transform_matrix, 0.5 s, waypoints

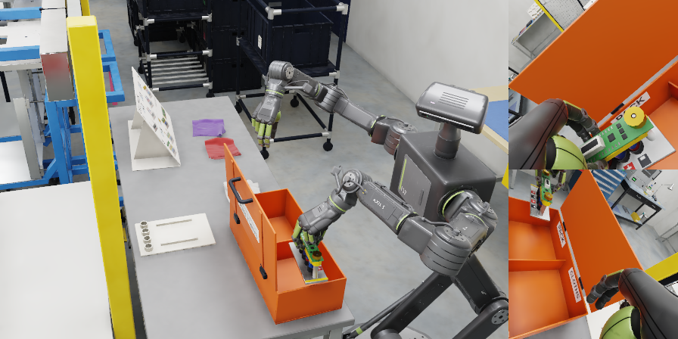R 473 -304 323, 0 -1 -100, 62 78 -1, 46, tips 15 16 125, 24 77 125, 6 78 125, -10 40 66, -21 39 60. L 466 124 242, -1 -1 -100, -100 1 1, 26, tips 15 -29 124, 23 -70 126, 5 -70 125, -10 -43 56, -22 -42 51. Base. Camera 922 1227 1257, -21 -81 -55, -97 23 3
right matrix: -0.784 0.621 0.001 0.473 0.621 0.784 -0.007 -0.304 -0.005 -0.005 -1.000 0.323; gripper: 0.046; thumb: 0.015 0.016 0.125; index: 0.024 0.077 0.125; middle: 0.006 0.078 0.125; ring: -0.010 0.040 0.066; little: -0.021 0.039 0.060
left matrix: -0.013 -1.000 -0.008 0.466 -1.000 0.013 -0.007 0.124 0.007 0.008 -1.000 0.242; gripper: 0.026; thumb: 0.015 -0.029 0.124; index: 0.023 -0.070 0.126; middle: 0.005 -0.070 0.125; ring: -0.010 -0.043 0.056; little: -0.022 -0.042 0.051
base: 0.000 0.000 0.000

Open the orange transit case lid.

right matrix: -0.910 0.414 -0.004 0.461 0.414 0.910 -0.008 -0.376 0.001 -0.009 -1.000 0.281; gripper: 0.058; thumb: 0.015 0.010 0.125; index: 0.024 0.083 0.125; middle: 0.006 0.083 0.125; little: -0.022 0.039 0.059
left matrix: 0.048 -0.999 -0.010 0.467 -0.999 -0.048 -0.005 0.079 0.004 0.010 -1.000 0.242; gripper: 0.012; thumb: 0.019 -0.064 0.109; index: 0.021 -0.051 0.120; middle: 0.005 -0.053 0.118; ring: -0.011 -0.043 0.056
